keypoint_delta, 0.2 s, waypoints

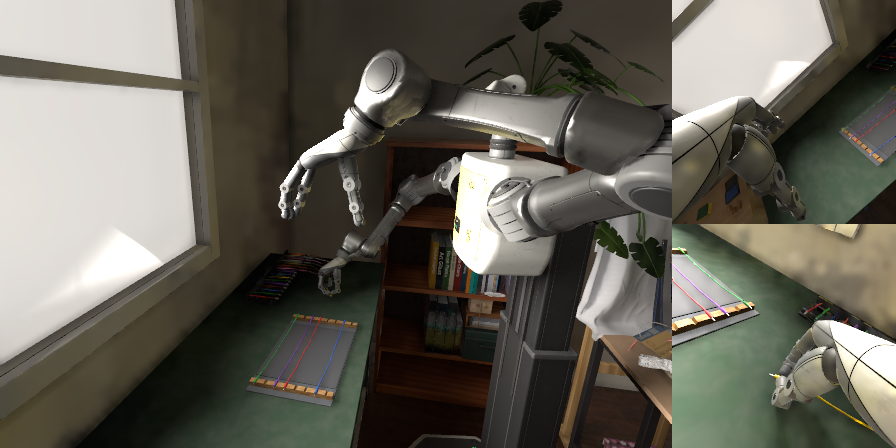R -8 695 1359, 6 95 -30, -98 0 -19, 0, tips 18 43 122, 20 58 123, 7 47 71, -11 45 63. L -12 170 628, 0 100 0, 93 0 -37, 104, tips 9 10 133, 25 -112 135, 6 -113 135, -11 -113 131. Base. Camera 718, 1 29 96, 100 -2 0

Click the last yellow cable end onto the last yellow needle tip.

R500489507498500498497500500t500504498i501496498m500500500r500500501 L500500500
